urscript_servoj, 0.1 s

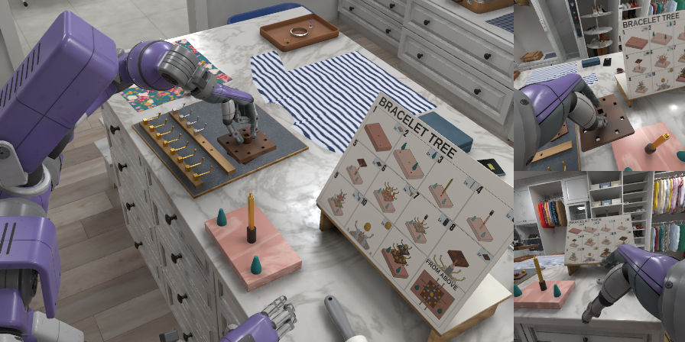R joints 19 65 9 120 -77 34 -173, 474 -220 1041, 20 74 -64, 91 11 41, 96, tips 15 -12 123, 21 106 124, 4 106 125, -13 107 122. L joints 107 65 -56 123 66 -84 87, 517 213 1132, 19 -39 -90, -91 -42 -1, 9, tips 15 -30 124, 15 -63 125, 6 -45 63, -10 -42 56. Torso joints 428. Base. Camera 388 -826 1904, 11 76 -64, 99 -15 0
servoj([0.3247, 1.1382, 0.1570, 2.0982, -1.3377, 0.5889, -3.0107]) # right
rq_move(0) # right
set_thumb([0.015, -0.012, 0.123]) # right
set_index([0.021, 0.106, 0.124]) # right
set_middle([0.004, 0.106, 0.125]) # right
set_ring([-0.013, 0.107, 0.122]) # right
servoj([1.8668, 1.1396, -0.9838, 2.1416, 1.1591, -1.4716, 1.5112]) # left
rq_move(232) # left
set_thumb([0.015, -0.030, 0.124]) # left
set_index([0.015, -0.063, 0.125]) # left
set_middle([0.006, -0.045, 0.063]) # left
set_ring([-0.010, -0.042, 0.056]) # left
set_torso([0.428])
set_base([0.000, 0.000, 0.0000])

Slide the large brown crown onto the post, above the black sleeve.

servoj([0.3231, 1.1345, 0.1546, 2.0955, -1.3369, 0.5893, -3.0163]) # right
servoj([1.9263, 0.9746, -1.0306, 2.1625, 1.1290, -1.5633, 1.6349]) # left
rq_move(255) # left
set_thumb([0.017, -0.051, 0.117]) # left
set_index([0.018, -0.044, 0.119]) # left
set_ring([-0.010, -0.041, 0.057]) # left
set_torso([0.429])
